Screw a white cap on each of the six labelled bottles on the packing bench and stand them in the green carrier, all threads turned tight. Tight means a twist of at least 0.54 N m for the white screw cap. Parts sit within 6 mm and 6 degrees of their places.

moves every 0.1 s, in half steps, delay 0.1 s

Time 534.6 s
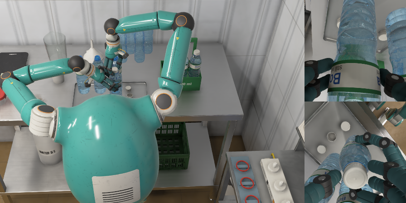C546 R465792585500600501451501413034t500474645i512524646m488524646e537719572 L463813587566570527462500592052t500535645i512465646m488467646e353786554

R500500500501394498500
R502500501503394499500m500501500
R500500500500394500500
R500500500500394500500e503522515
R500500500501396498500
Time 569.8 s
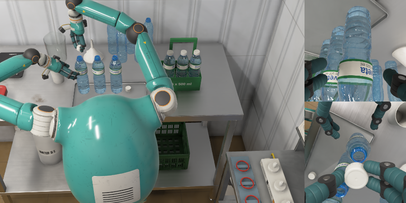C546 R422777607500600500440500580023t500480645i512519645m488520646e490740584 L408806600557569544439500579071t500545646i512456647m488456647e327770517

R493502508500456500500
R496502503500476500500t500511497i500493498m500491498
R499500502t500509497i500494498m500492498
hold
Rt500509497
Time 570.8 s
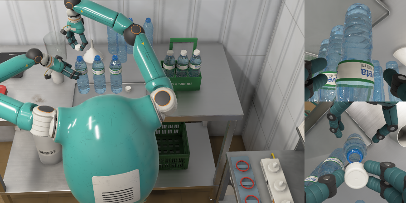C546 R421777608500600500420500559023t500479645i512519646m488520646e488741583 L411808603557570544439500579071t500545646i512456647m488456647e328771521

L535518528
L523514520
L511506508
L504502502
hold
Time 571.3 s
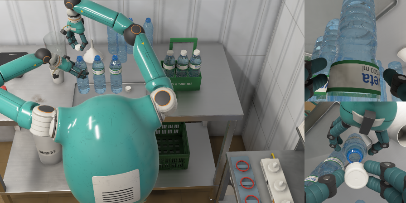C546 R421777608500600500420500559023t500479645i512519646m488520646e488741583 L418812608557570544439500579071t500545646i512456647m488456647e332775530

hold
Lt500496500i500504500m500504500
Lt500488500i500512500m500512500
Lt500488500i500512500m500512500
Lt500498500i500502500m500502500
Lt500495498i500504499m500503499
Lt500489498i500508499m500507499
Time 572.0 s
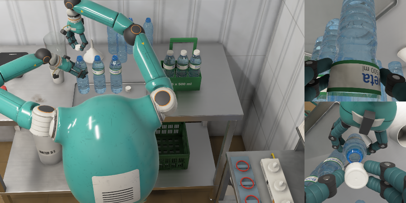C546 R421777608500600500420500559023t500479645i512519646m488520646e488741583 L418812608557570544439500579056t500537646i512464647m488465647e332775530

Lt500485497i500511498m500510498
hold
Lt500485497i500513498m500512498
hold
hold
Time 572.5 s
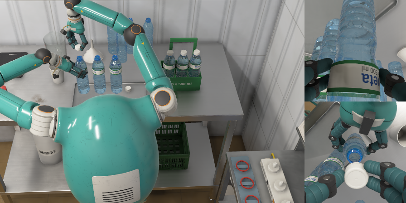C546 R421777608500600500420500559023t500479645i512519646m488520646e488741583 L418812608557570544439500579053t500535645i512465646m488466646e332775530

hold
R499512497
R499524497
R499536497
R500542496
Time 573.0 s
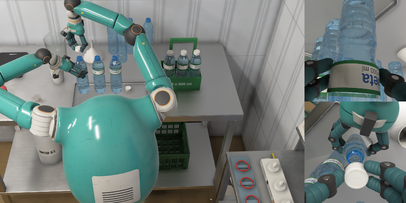C546 R421779608500600500420500559023t500479645i512519646m488520646e489742584 L418812608557570544439500579052t500535645i512465646m488466646e332775530

R500538496
R499526497
R498514499
hold
hold
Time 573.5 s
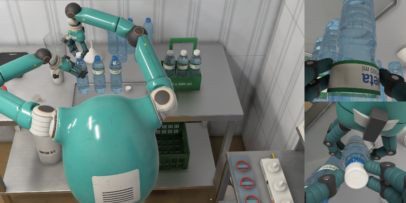C546 R421788607500600500420500559023t500479645i512519646m488520646e491746587 L418812608557570544439500579052t500535645i512465646m488466646e332775530

hold
R500500500
R500504500
R500508500
R500510500
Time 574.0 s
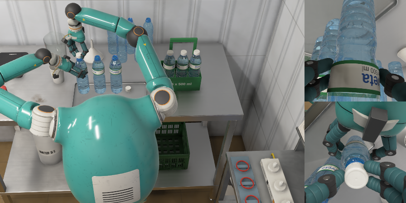C546 R421788607500600500420500559023t500479645i512519646m488520646e491747587 L418812608557570544439500579052t500535645i512465646m488466646e332775530

R500510500
R500510500
R500510500
R500510500t500510497
R502510501
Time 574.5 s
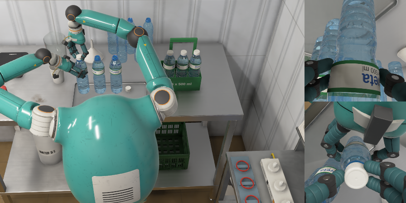C546 R421791607500600500420500559023t500479645i512519646m488520646e491748588 L418812608557570544439500579052t500535645i512465646m488466646e332775530

R500500500t500512496i500492498m500490497
Rm500489497
hold
L500500500
hold
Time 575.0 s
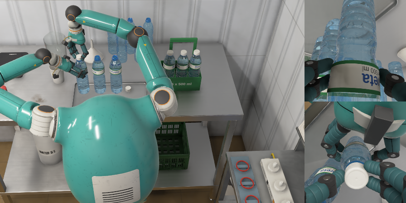C546 R421791607500600500420500559023t500480645i512519646m488520646e491748588 L418812608557570544439500579052t500535645i512465646m488466646e332775530

hold
R499502502500502500500t500513495i500491497
R501502503500530500500t500515495i500490497m500487496
R501502503498566499500t500516494i500488496m500486495
R500502500498584499500t500518493i500487495m500485495
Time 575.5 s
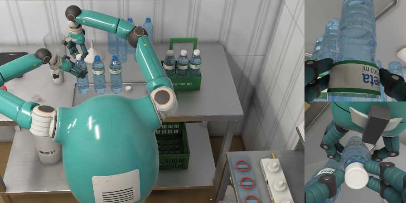C546 R421791607500600500425500566022t500480645i512519646m488520646e491748588 L418812608557570544439500579052t500535645i512465646m488466646e332775530

R500502500500588500500t500519492i500486495m500484494
R500502500500588500500
R502502501500588500500
R502504501500588500500
R500502500500588500500
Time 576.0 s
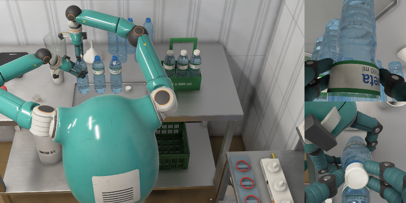C546 R421791607500600500496500600022t500480645i512518646m488520646e492746587 L418812608557570544439500579052t500535645i512465646m488466646e332775530

R500502500500588500500
R500502500498588499500
R502502501498588499500
R500502500500588500500
R501502498500588500500
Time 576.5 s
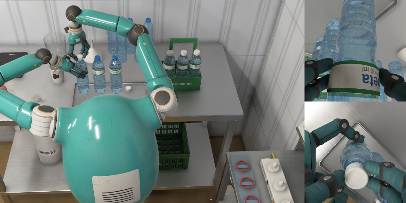C546 R421791607500600500571500570022t500480645i512518646m488520646e492744586 L418812608557570544439500579052t500535645i512465646m488466646e332775530

R501502498498588499500
R500500500498588499500
R500502500499588497500
R499502497499588497500
R499502497500588500500
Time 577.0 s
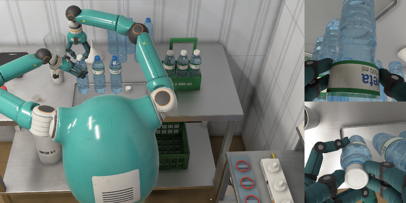C546 R421791607500600501600500494022t500480645i512518646m488520646e492741585 L418812608557570544439500579052t500535645i512465646m488466646e332775530

R499502497500588500500
R501502498498588499500
R499502497498588499500
R499502497500588500500
R499502497500588500500
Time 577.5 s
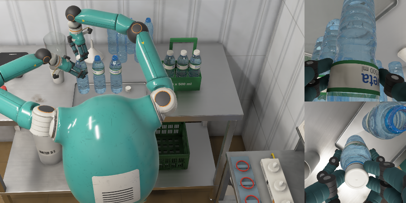C546 R421791607501600500563500422022t500480645i512518646m488520646e491738583 L418812608557570544439500579052t500535645i512465646m488466646e332775530

R499502497498588499500
R498502499498588499500
R496502498498586499500
R497502496500586500500
R497504496500588500500
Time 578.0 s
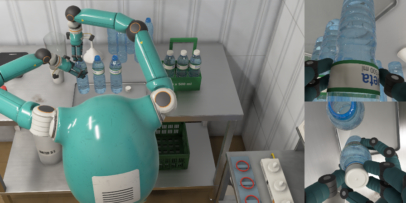C546 R421791607501600500485500401022t500480645i512518646m488520646e490735581 L418812608557570544439500579052t500535645i512465646m488466646e332775530

R498504499497588501500
R498504499497588501500
R498504499500588500500
R496504498500588500500
R496504498500588500500
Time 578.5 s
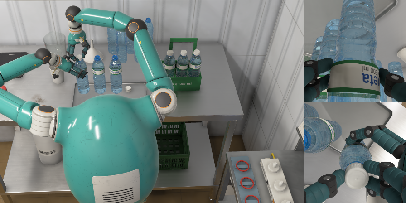C546 R421791607501600500417501445022t500480645i512518646m488520646e490732579 L418812608557570544439500579052t500535645i512465646m488466646e332775530

R496504498500576500500
R498504499497544501500
hold
hold
hold
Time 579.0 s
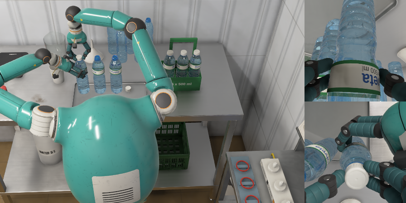C546 R421792607501600499400501495022t500480645i512518646m488520646e489730577 L418812608557570544439500579052t500535645i512465646m488466646e332775530

R498500499t500512496i500491497m500490497
R497500501t500503499i500498499m500497499
Rt500499500i500501500m500501500
R498500499502492501500t500498500i500503500m500503500
R498500499502456501500t500498500i500504500m500504500
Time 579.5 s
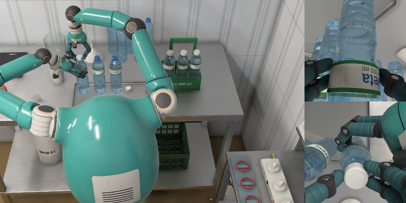C546 R421791607501600499400500494024t500478645i512519646m488520646e489730577 L418812608557570544439500579052t500535645i512465646m488466646e332775530

R498500499500418500500t500496500i500505500m500505500
R501502503499402502500t500496500i500505500
R501502503499400502500t500496500
R500500500502398501500t500498500i500502501
R500500500502398501500
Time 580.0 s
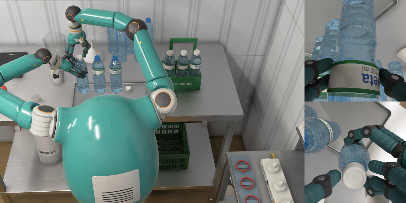C546 R421792607500600499427500431036t500473645i512525646m488526646e490733580 L418812608557570544439500579052t500535645i512465646m488466646e332775530

R500500500499398502500t500501500
R502502501499398502500
R500502500500398500500
R500500500502398501500
R500500500501398503500i500501500
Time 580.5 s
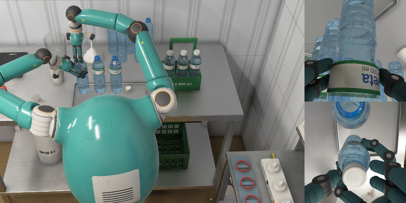C546 R421792607500600499515499401037t500473645i512526647m488526646e491738583 L418812608557570544439500579052t500535645i512465646m488466646e332775530

R502500501500398500500
R500502500500400500500
R498502499499406502500
R500500500499440502500
R500500500500478500500
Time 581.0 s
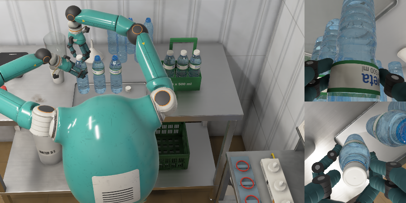C546 R421791607500600499589499454037t500473645i512527647m488526646e491742585 L418812608557570544439500579052t500535645i512465646m488466646e332775530

R500500500
hold
Rt500504500i500495500m500496500 Lt500481496i500516497m500514498
Rt500512500i500488500m500489500 Lt500468489i500526493m500524494
Rt500504499i500496499m500497499 Lt500458481i500535488m500533489
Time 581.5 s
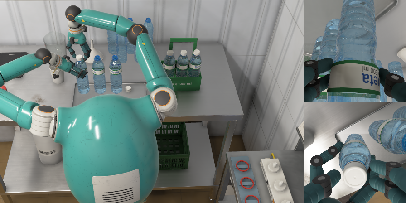C546 R421791607501600499593499463035t500473645i512526647m488525646e491743585 L418812608557570544439500579052t500535645i512465646m488466646e332775530

Rt500516494i500488496m500488496 Lt500458481m500533489
Rt500529485i500478490m500479491 Lt500458481i500536487m500535488
Rt500537477i500470485m500471486
Rt500535478m500473487
Rt500536478i500469485m500471487
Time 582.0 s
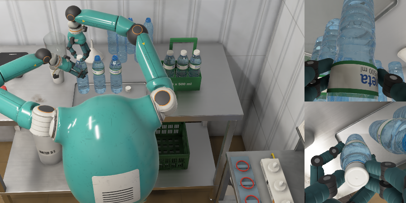C546 R421792607501600499593499463021t500481644i512520646m488518645e491743585 L418812608557570544439500579049t500532645i512466646m488467646e332775530

hold
hold
R500498500500506500500
R499498502500538500500e499488493
R499498502501574498500
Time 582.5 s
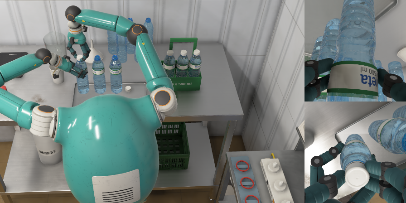C546 R421792607501600499592499461020t500481644i512520646m488518645e491743585 L418812608557570544439500579048t500532645i512466646m488467646e332775530

R499500502501590498500
R497500501501592498500
R499498502501592498500
R500498500500592500500
R502498501500592500500
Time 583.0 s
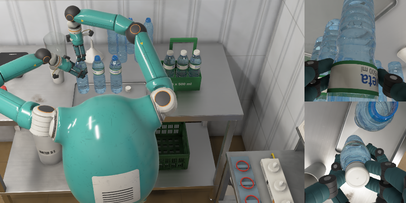C546 R420792607501600499537498407020t500482644i512520646m488518645e490739583 L418812608557570544439500579048t500532645i512466646m488467646e332775530

R501498503499592497500
R499498502499592497500
R499498502501588498500
R500498500501566498500
R502498501501542498500
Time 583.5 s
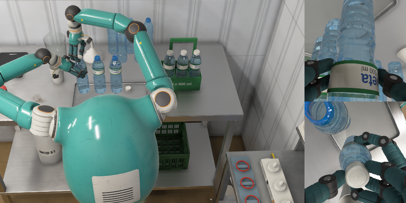C546 R420792608501600498454499411020t500482644i512520646m488518645e489736581 L418812609557570544439500579048t500532645i512467646m488468646e332775530

R500498500500530500500
R500498500500528500500
R500498500500528500500
R500498500501530498500
R500500500501530498500
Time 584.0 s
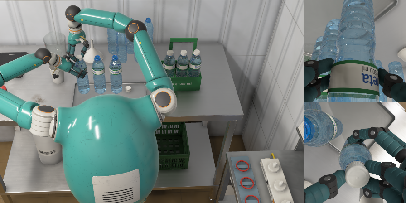C546 R421792608501600498428499430020t500482644i512520646m488518645e490735580 L418812608557570543439500580048t500533645i512467646m488468646e332775530

R499500502500530500500
R501500503500524500500
R502500501500516500500
R500498500500512500500t500535480m500470486
R500498500498512499500e494494494
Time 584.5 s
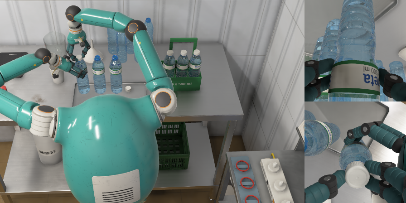C546 R421792608501600499415500447020t500482644i512519646m488518645e489734580 L418812608558570543440500580048t500533645i512467645m488468646e332775530

R500500500501514498500
R500500500500500500500 L500500500500500500500
hold
hold
hold
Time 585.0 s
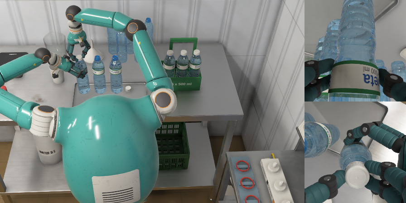C546 R421792608500600498415499448020t500481644i512519646m488518645e489733579 L418812608559569542442500581048t500533645i512467645m488468646e332775530

hold
Lt500461484i500531491m500530491
Lt500481495i500515497m500514497
Lt500501500i500500501m500500501
Lt500501500i500498500m500499500
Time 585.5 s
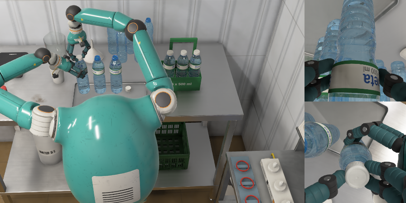C546 R421792608500600498414499448020t500481644i512519646m488518645e489733579 L418812608558570542442500581049t500534645i512467646m488468646e332775530

Lt500502500i500497500m500498500
Lt500502500i500497500m500497500
Lt500508500i500492500m500491500
Lt500509500i500490500m500490500
Lt500506500i500494500m500493500
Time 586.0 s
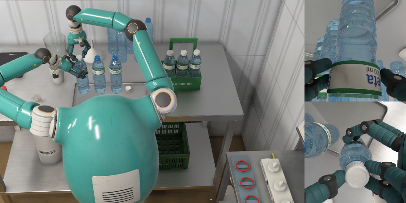C546 R421792608500600498414499449020t500481644i512519646m488518645e489733579 L418812608558570542441500580061t500540645i512461646m488462646e332775530

Lt500502500
hold
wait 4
L494496494
L483490489
L469484478
